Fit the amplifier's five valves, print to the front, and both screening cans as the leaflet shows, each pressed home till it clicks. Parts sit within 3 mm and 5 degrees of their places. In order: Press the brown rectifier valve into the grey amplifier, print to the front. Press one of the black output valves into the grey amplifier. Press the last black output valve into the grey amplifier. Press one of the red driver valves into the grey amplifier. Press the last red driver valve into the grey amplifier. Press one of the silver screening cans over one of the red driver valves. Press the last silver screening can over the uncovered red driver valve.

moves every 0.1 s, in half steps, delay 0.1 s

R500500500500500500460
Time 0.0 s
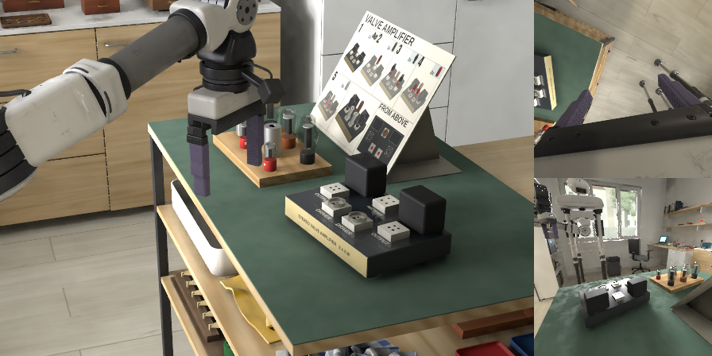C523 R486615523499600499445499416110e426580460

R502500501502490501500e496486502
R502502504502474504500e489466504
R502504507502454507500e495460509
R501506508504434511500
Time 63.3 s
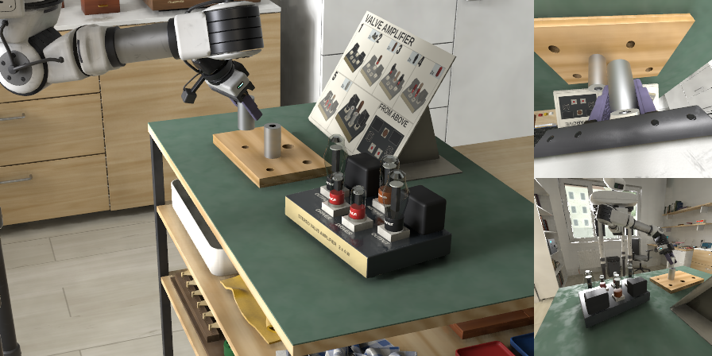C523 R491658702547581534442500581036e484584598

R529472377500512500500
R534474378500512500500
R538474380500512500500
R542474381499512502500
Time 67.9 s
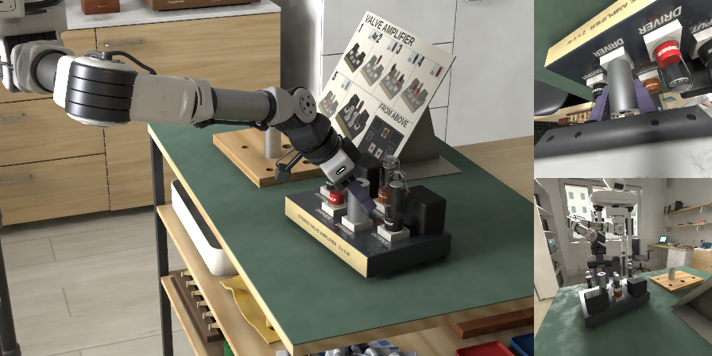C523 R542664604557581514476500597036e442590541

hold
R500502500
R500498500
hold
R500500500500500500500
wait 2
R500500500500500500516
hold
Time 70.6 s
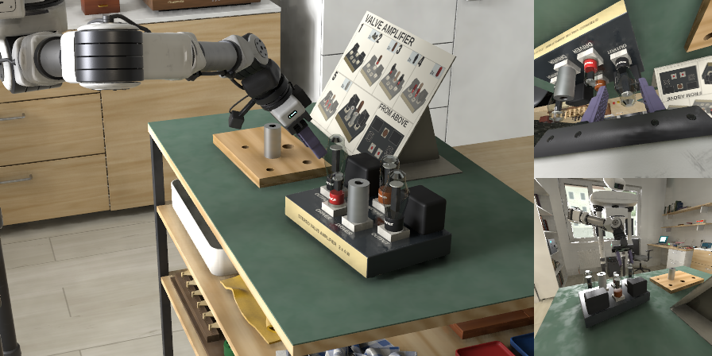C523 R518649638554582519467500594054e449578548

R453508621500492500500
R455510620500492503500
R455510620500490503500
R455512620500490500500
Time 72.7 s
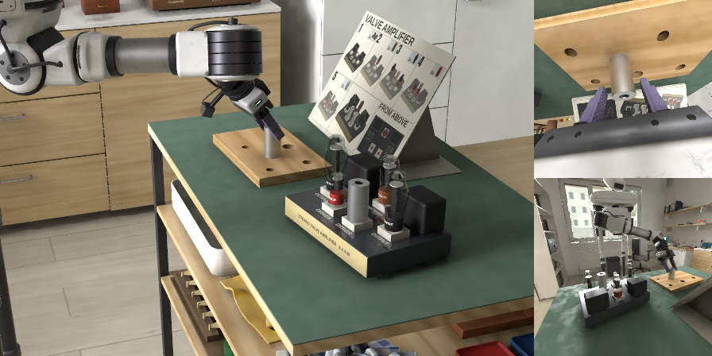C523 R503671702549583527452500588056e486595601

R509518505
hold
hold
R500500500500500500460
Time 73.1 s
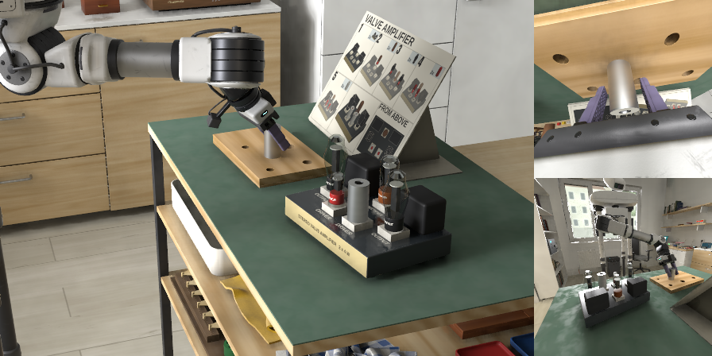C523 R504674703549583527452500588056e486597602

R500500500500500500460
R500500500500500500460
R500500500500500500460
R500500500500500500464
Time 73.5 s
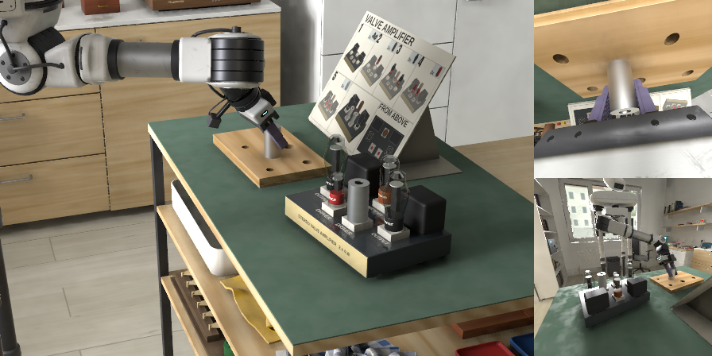C523 R504674703549583527452500588036e486597602

hold
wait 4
R498480493
R494458479
R489444448500502500500
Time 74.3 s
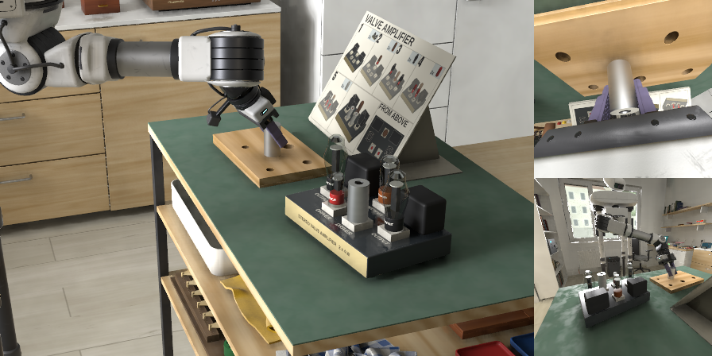C523 R504670702549583527452500588036e486594600

R485442416500504500500
R489442393500506500500e457458391
R496448383500506500500
R507454379500506500500
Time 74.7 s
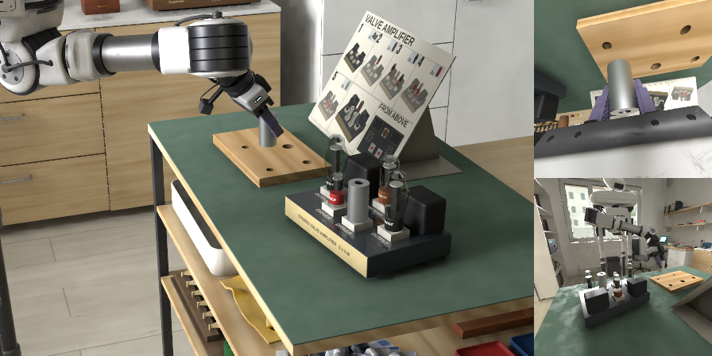C523 R502658681550583526455500589036e477585579

R515456378500506500500
R524458378499506502500
R532462380499506502500
R545464383
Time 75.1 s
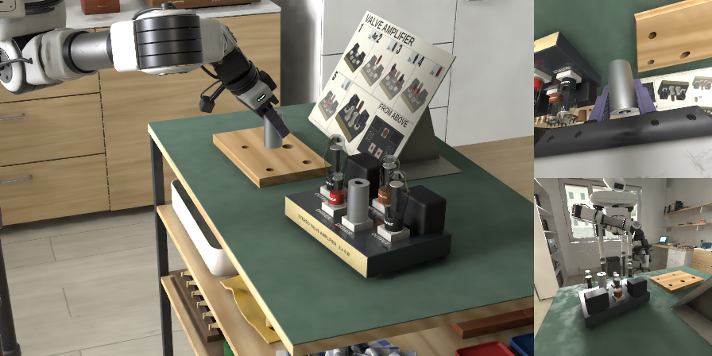C523 R506650656551583523459500591036e459576557

R554468385500506500500e411484431
R564472389500506500500
R572478396500506500500
R579486402500506500500
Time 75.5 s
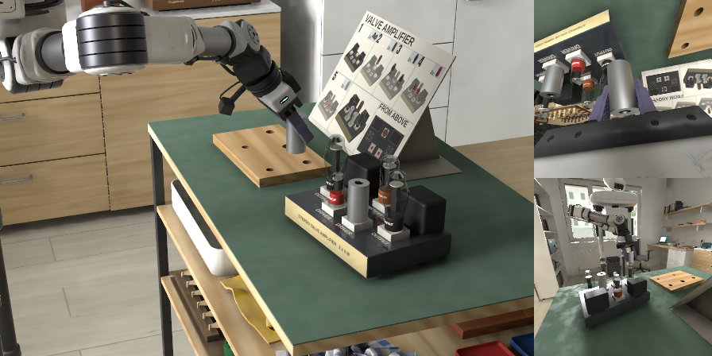C523 R520644634551583522462499593036e443573546

R580496413500506500500
R566510438
R546520463498504499500
R522516484
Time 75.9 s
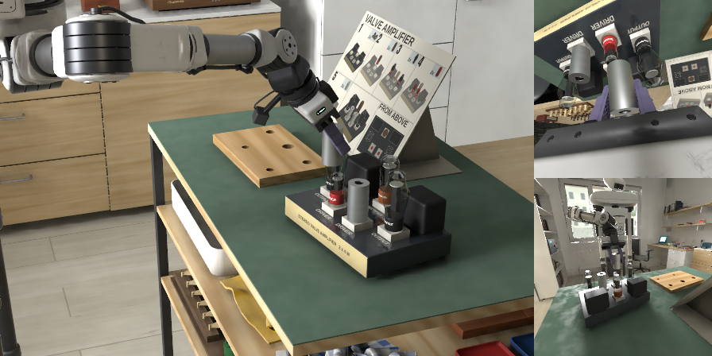C523 R533645620552583520465499594036e442576544

R507506495
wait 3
R499500502
hold
R499500502
hold
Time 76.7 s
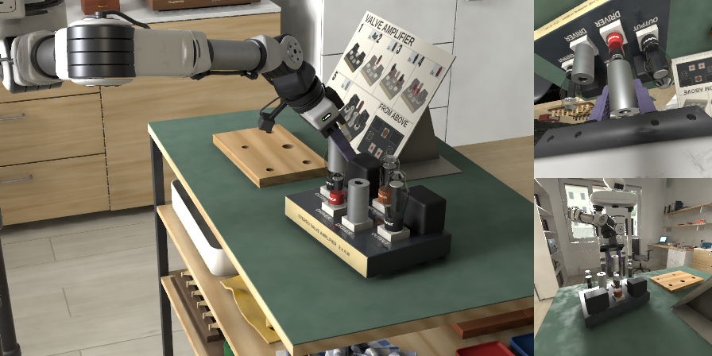C523 R534646620552583519466500594036e443577544

hold
hold
R500516500
R498532499501500498500
R498546499
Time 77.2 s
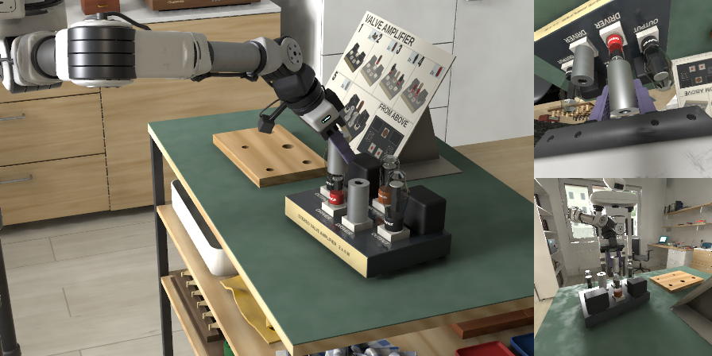C523 R534649620553583520465500594036e443579544

R500550500
R500550500
R500540500
R500524500
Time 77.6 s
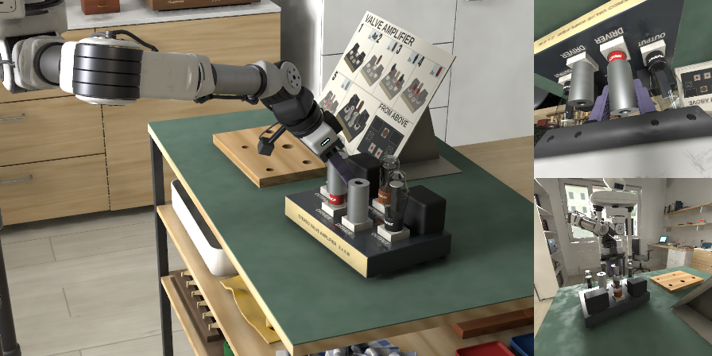C523 R534659620553582520465499594036e445584543

hold
hold
hold
hold
R497504497501500496500
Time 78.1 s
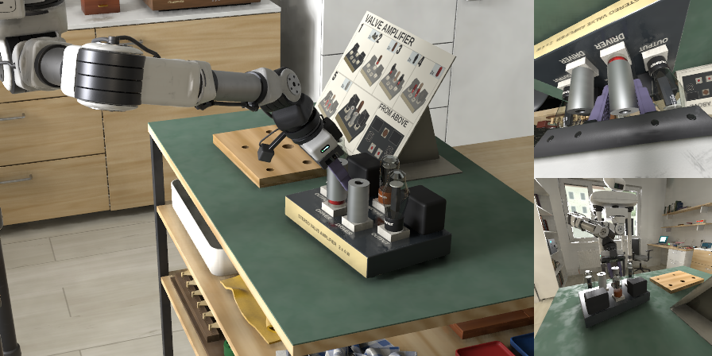C523 R534660620553583520466499594036e445585543

R494508498504500493500
R494510498502500494500
R498508499
R503506500
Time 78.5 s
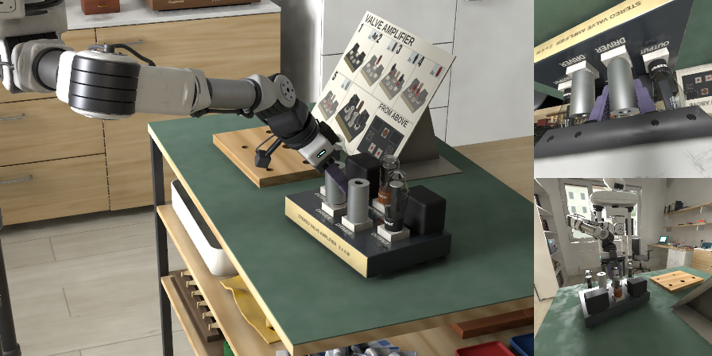C523 R533662619556580521465499594036e443588542

R504504501
R504502501
R506502502
R504502501500500503500
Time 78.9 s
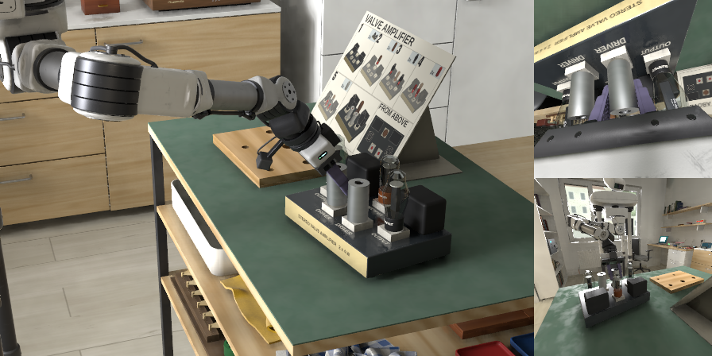C523 R534663620555581521465499594036e444588542

R504504501499500504500
R502510501499500504500
R500512500497500503500
R498510499
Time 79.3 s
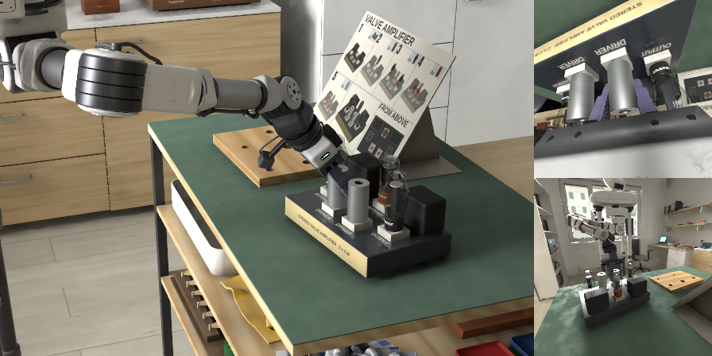C523 R534664620553583520466499594036e446587543

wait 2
R500502500
R500498500
hold
R500500500
hold
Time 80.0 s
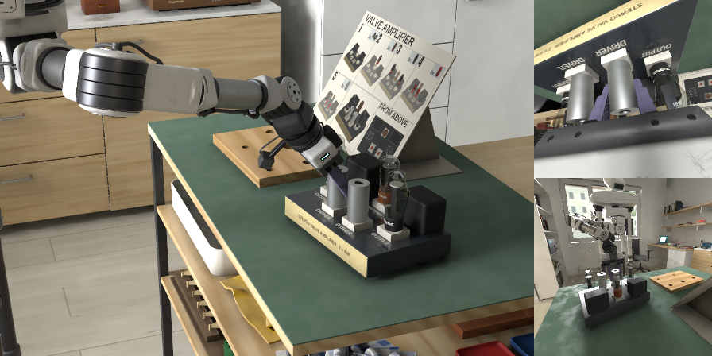C523 R534664620553583520465499594036e446587543

hold
R498502499499500502516
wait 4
R502500501500500500500
hold
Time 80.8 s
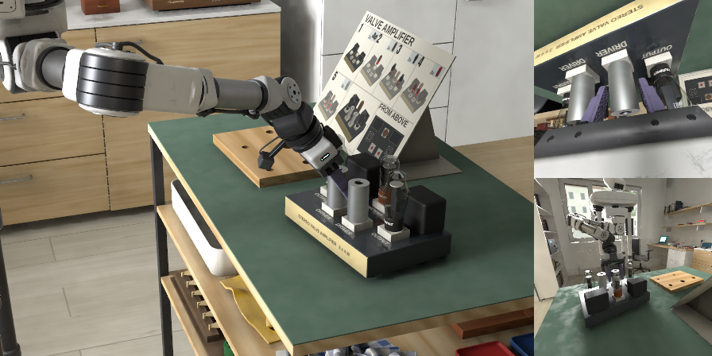C523 R534664619552583520466500594052e446587544

R500500500
hold
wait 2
R491484498
R481464494
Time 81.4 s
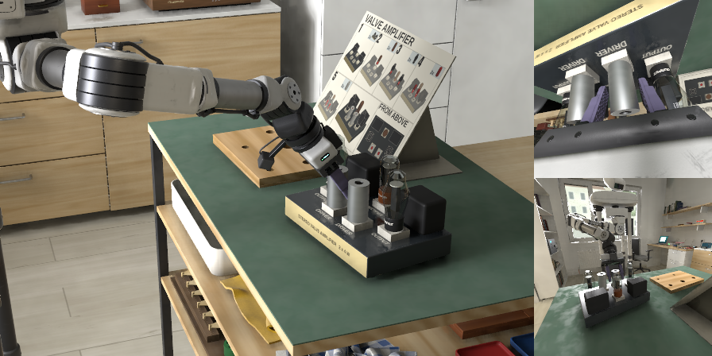C523 R534664619552583520466499594052e445586543

R469440489
R464424487
R461416487
R465416488e450452491
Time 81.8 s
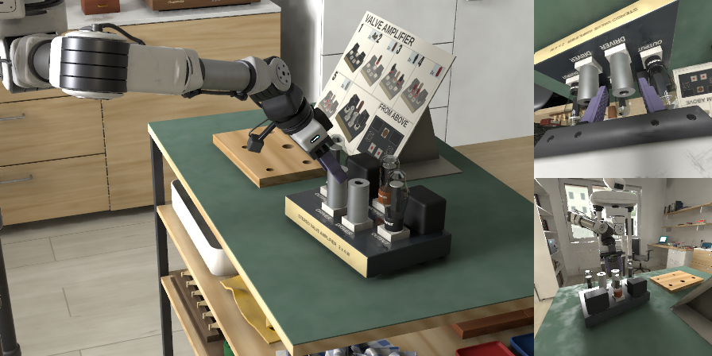C523 R527651617553583520466500594052e436576541

R474430491e460468492
R481450494e471490491
R491474498e487504494
hold
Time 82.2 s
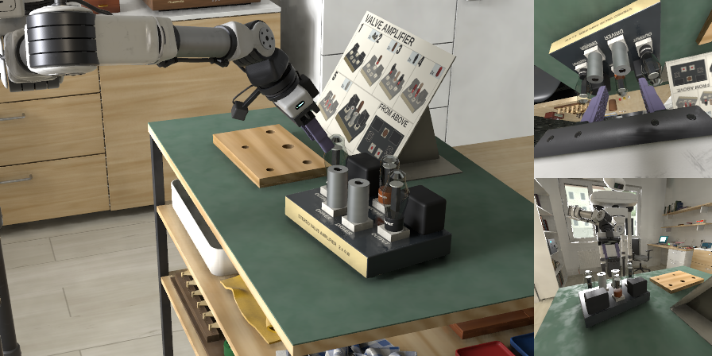C523 R522638615553583520466500594052e430572539

hold
R500500500
hold
hold
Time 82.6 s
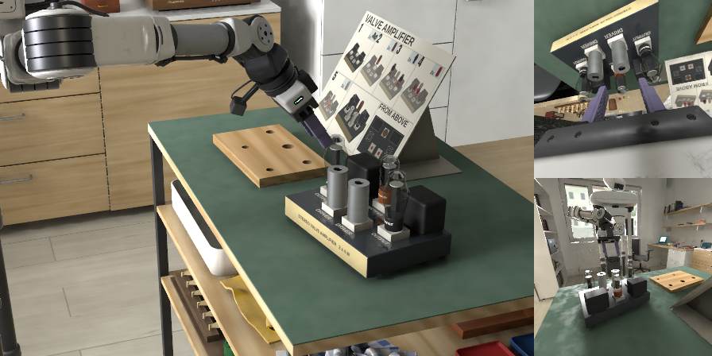C523 R522637615553583520466500594052e430572539

hold
hold
hold
hold
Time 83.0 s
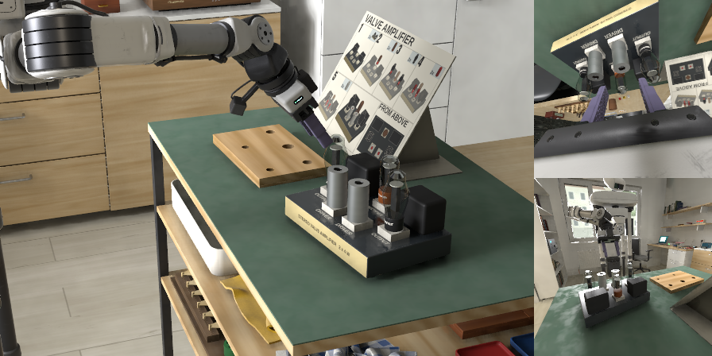C523 R522637615553583520466500594052e430572539

hold
hold
hold
hold
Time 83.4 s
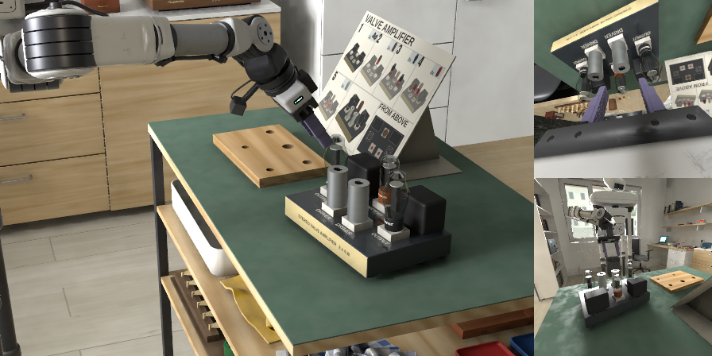C523 R522637615553583520466500594052e430572539

done
